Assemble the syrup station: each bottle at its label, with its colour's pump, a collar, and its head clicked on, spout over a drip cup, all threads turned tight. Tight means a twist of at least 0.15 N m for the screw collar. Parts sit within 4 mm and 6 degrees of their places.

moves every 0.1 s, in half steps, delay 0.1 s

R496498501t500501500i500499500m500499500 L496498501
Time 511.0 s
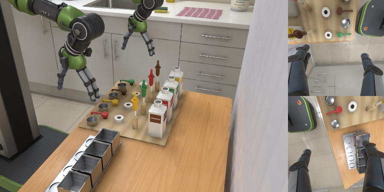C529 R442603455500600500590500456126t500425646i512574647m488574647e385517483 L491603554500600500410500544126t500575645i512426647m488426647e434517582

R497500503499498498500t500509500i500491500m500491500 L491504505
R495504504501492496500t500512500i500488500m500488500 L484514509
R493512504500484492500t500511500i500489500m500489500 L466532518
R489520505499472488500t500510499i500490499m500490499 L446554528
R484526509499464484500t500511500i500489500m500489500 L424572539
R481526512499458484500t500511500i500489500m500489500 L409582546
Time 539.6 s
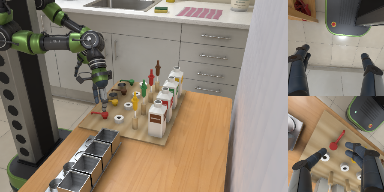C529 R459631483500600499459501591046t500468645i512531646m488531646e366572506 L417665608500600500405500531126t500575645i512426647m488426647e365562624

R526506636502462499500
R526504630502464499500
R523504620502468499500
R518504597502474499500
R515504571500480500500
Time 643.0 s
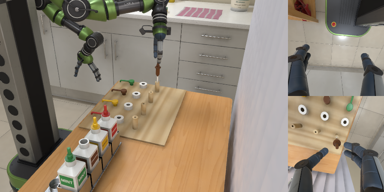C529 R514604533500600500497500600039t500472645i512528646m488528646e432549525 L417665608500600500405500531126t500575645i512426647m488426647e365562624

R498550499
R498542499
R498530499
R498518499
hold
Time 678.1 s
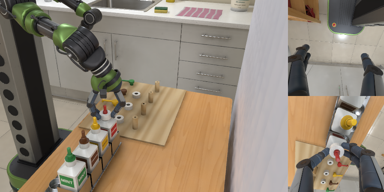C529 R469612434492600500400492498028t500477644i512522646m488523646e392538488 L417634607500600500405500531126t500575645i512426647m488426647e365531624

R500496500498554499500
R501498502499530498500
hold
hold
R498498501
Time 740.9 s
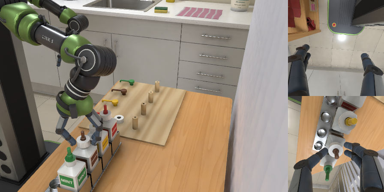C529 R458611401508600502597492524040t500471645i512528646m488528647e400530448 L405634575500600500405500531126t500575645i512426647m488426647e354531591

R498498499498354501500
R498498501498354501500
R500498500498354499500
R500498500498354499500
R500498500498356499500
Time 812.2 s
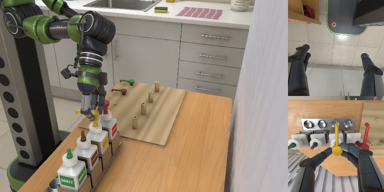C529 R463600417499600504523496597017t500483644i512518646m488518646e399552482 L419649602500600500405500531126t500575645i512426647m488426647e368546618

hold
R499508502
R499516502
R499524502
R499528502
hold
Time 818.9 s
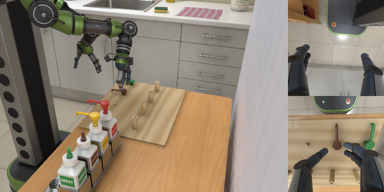C529 R476635525500600500524500597040t500471645i512528646m488528646e404551512 L419649602500600500405500531126t500575645i512426647m488426647e368546618

R498532499
hold
R498508501
hold
hold
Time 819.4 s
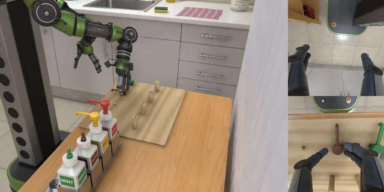C529 R476641525500600500524500597040t500471645i512528646m488528646e406551513 L419649602500600500405500531126t500575645i512426647m488426647e368546618

hold
R499500498t500508500i500493500m500493500
R499502498t500511500i500489500m500489500
Rt500511500i500489500m500489500
Rt500501500i500500501m500500501
Rt500504498i500498499m500497499
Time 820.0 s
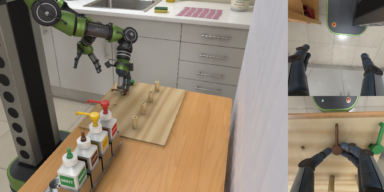C529 R476641525500600500524500597021t500481645i512519646m488519647e407550513 L419649602500600500405500531126t500575645i512426647m488426647e368546618

R498498499t500511495i500492497m500491497
R498484499t500519491i500485494m500485494
R498470499t500517493
R497454488t500516493i500485495m500484494
R495446474t500516494
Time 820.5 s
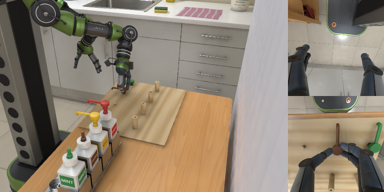C529 R476639525500600500524500597017t500484643i512519646m488519646e406551513 L419649602500600500405500531126t500575645i512426647m488426647e368546618

R490444447
R486442419
R483442392502500499500
R481438378
R479436373
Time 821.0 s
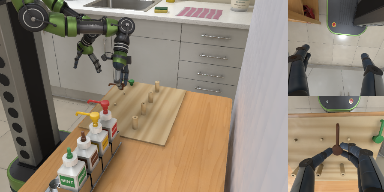C529 R474627511500600501524499597017t500484643i512518646m488518646e397554507 L419649602500600500405500531126t500575645i512426647m488426647e368546618

R480436370
R481436372500500500500
R480436370
R479436371501500502500
R480436370
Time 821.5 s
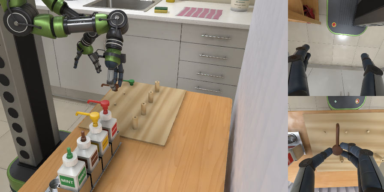C529 R470614485500600502524498597017t500484643i512518646m488518646e389556501 L419649602500600500405500531126t500575645i512426647m488426647e368546618

R480436370
R480436370
R480436370
R481436372500500500500
R481436372
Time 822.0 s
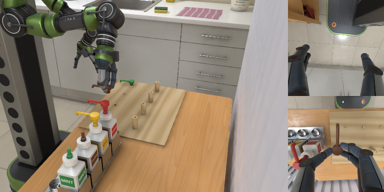C529 R467601459500600503524497597017t500484643i512518646m488518646e388556497 L419649602500600500405500531126t500575645i512426647m488426647e368546618

R480438370
R480450370
R480464370500500500500
R479480366
R478490363
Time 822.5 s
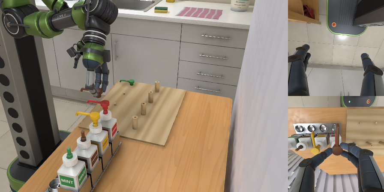C529 R463591433500600504524496597017t500484643i512518646m488518646e394554490 L419649602500600500405500531126t500575645i512426647m488426647e368546618

R479498364500500500500
R480504375
R483506401
R487506429
R492502459498500501500
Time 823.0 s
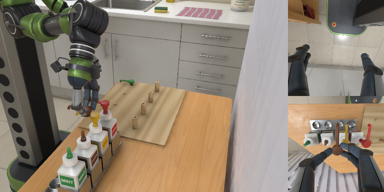C529 R460592408500600505524495597017t500484643i512518646m488518646e400551479 L419649602500600500405500531126t500575645i512426647m488426647e368546618

hold
hold
hold
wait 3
R497498505
hold
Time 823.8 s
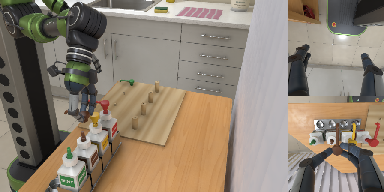C529 R459592404499600504524496597017t500484643i512518646m488518646e401550476 L419649602500600500405500531126t500575645i512426647m488426647e368546618

hold
R499498502
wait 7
R496504495500498500500t500515494i500485494
R493512490502496499500
R491522482502494499500
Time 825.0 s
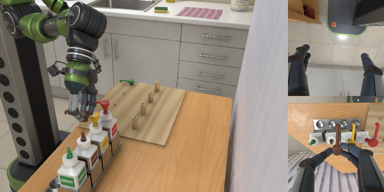C529 R459592404499600504524496597017t500484643i512518646m488518646e401550476 L419649602500600500405500531126t500575645i512426647m488426647e368546618

R489526478502494499500
R491526482502494499500
R495524489
R497522497
R498520501
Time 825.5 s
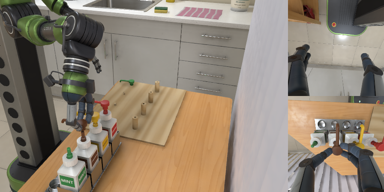C529 R458597401499600506520494598017t500484643i512518646m488518646e400550475 L419649602500600500405500531126t500575645i512426647m488426647e368546618

R499514502
hold
hold
hold
R497512503
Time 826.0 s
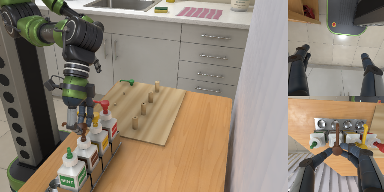C529 R458599400499600506520494598017t500484643i512518645m488518646e400550475 L419649602500600500405500531126t500575645i512426647m488426647e368546618

R497518503
R497524503
R497526503
R497526503
hold
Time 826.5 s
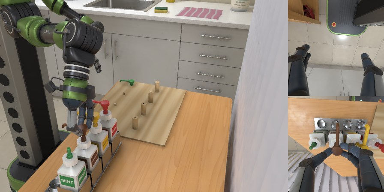C529 R458601400500600505520495598017t500484643i512518645m488518646e400550475 L419649602500600500405500531126t500575645i512426647m488426647e368546618

R499510502
R499504502
R499500502
R498496501
hold
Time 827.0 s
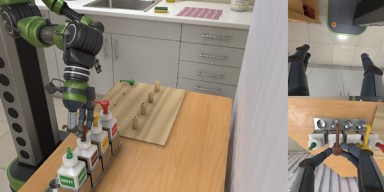C529 R458602400499600506520494598017t500484643i512518645m488518646e400550475 L419649602500600500405500531126t500575645i512426647m488426647e368546618

R499496502
R497496503
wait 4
R499496502t500508498i500493498m500492498
Rt500501500i500499500m500499500
Rt500499500i500501500m500501500
R499494502t500498500i500503500m500503500
R499482502t500497499i500503499m500504499
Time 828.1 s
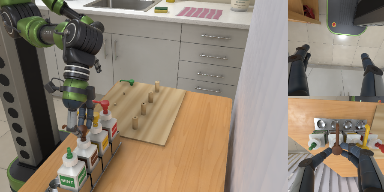C529 R457601400499600506520494598021t500482644i512520646m488520646e400550475 L419649602500600500405500531126t500575645i512426647m488426647e368546618

R499470504t500492500i500507500m500507500
R502462520t500492501
R507462544t500493502i500505501m500505501
R511472578t500496501i500503501
R517484608498498501500
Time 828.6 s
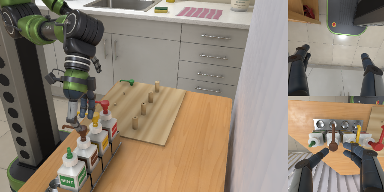C529 R458595404499600506520494598037t500473645i512526646m488527647e400550476 L419649602500600500405500531126t500575645i512426647m488426647e368546618

R519492628
R522498639t500499500
R521500642499498498500
R522502644499496498500
R520510640
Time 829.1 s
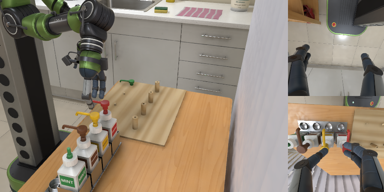C529 R463594430500600504519496598039t500471645i512527647m488527647e395554487 L419649602500600500405500531126t500575645i512426647m488426647e368546618

R522518637
R521528636500498500500
R521538636
R521544636500496500500
R521546634
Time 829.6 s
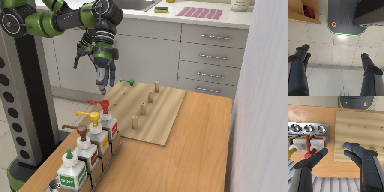C529 R468599458500600503517497599039t500471645i512527647m488527647e389556496 L419649602500600500405500531126t500575645i512426647m488426647e368546618

R521546634
R521546634500498500500
R521548634500498500500
R521548634
R521548634500498500500
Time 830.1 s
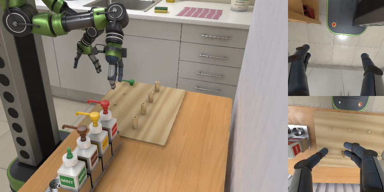C529 R472609484499600502515498599039t500471645i512527647m488527647e389556500 L419649602500600500405500531126t500575645i512426647m488426647e368546618

R521548634500496500500
R521548634
R523546633
R521546634499498498500
R521546634
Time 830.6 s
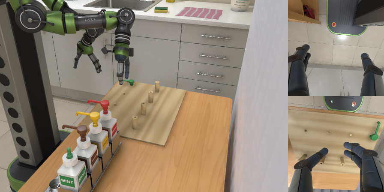C529 R477619511499600501513499599039t500471645i512527647m488527647e396554505 L419649602500600500405500531126t500575645i512426647m488426647e368546618

R521546634499496498500
R521546634
R519544628
R518540618
R513532594502498499500
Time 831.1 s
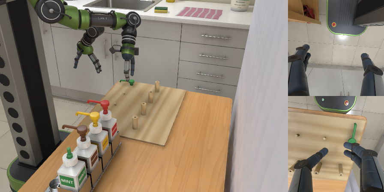C529 R482628538500600500512500599039t500471645i512527647m488527647e408549517 L419649602500600500405500531126t500575645i512426647m488426647e368546618

R509522566
R503512539
hold
R499500504500500500500
hold
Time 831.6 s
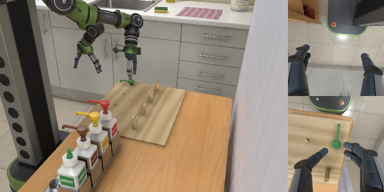C529 R483632549500600500511500599039t500471645i512527647m488527647e417543526 L419649602500600500405500531126t500575645i512426647m488426647e368546618

hold
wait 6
R497500497
hold
hold
R499498498
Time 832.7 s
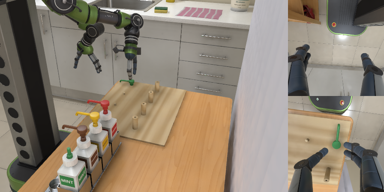C529 R483632549500600500511500599039t500471645i512527647m488527647e417543526 L419649602500600500405500531126t500575645i512426647m488426647e368546618

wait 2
R498506499
R498516499
R498528499
R498538499
R498538499
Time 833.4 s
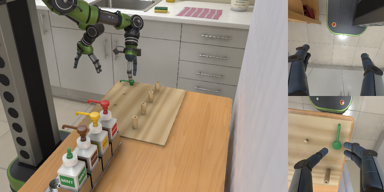C529 R484635549500600500511500599039t500471645i512527647m488527647e419542526 L419649602500600500405500531126t500575645i512426647m488426647e368546618

R499532498
hold
hold
R498502499
hold
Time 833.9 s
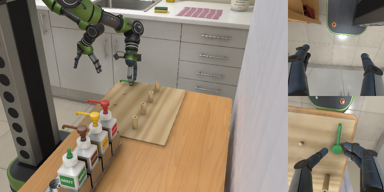C529 R484640549500600500511500599039t500471645i512527647m488527647e423538529 L419649602500600500405500531126t500575645i512426647m488426647e368546618

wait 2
R498500501t500508500i500492500m500491500
Rt500511500i500488500m500488500
R498502499t500511500i500488500m500488500
R498500499t500502499i500498499m500497499
Rt500508497i500494497m500493497
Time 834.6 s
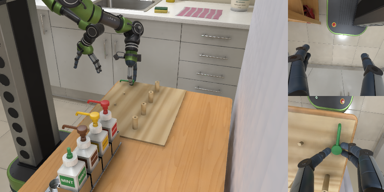C529 R484641549500600500511500599021t500480645i512519647m488518647e424538529 L419649602500600500405500531126t500575645i512426647m488426647e368546618

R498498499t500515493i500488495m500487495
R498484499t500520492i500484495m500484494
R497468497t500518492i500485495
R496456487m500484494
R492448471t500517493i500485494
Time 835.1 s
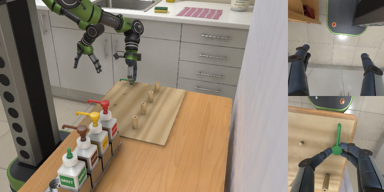C529 R484639549500600500511500599017t500483644i512517646m488517646e422539528 L419649602500600500405500531126t500575645i512426647m488426647e368546618

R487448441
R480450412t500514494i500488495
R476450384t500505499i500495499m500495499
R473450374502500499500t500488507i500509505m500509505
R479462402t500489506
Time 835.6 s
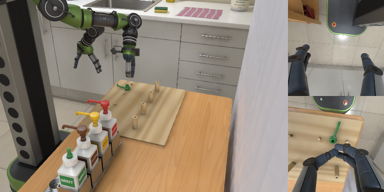C529 R482629537500600500511500599000t500497638i512505641m488505642e409549517 L419649602500600500405500531126t500575645i512426647m488426647e368546618

Rt500489506
Rm500504501
Rt500498501
hold
hold
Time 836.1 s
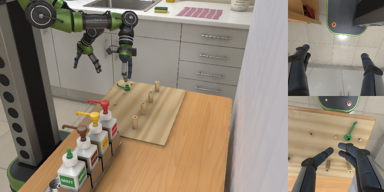C529 R479624525500600501511499599011t500485646i512514646m488513646e402552511 L419649602500600500405500531126t500575645i512426647m488426647e368546618

hold
hold
hold
hold
Rt500499500i500501500m500501500 L500500500t500499500i500501500m500501500
